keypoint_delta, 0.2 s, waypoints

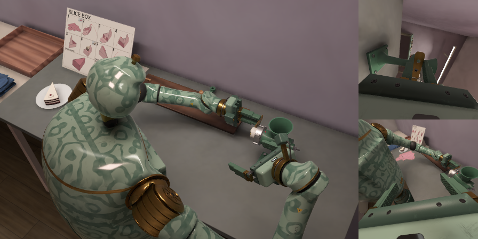R 111 873 679, -53 43 73, 81 -1 58, 110. L 187 1106 1024, 85 1 -53, -1 -100 -3, 23. Base. Camera 2119, -7 72 69, 100 9 0

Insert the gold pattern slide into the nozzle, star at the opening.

R499500499501499501501499501 L485500480500523501500477499 B500500500
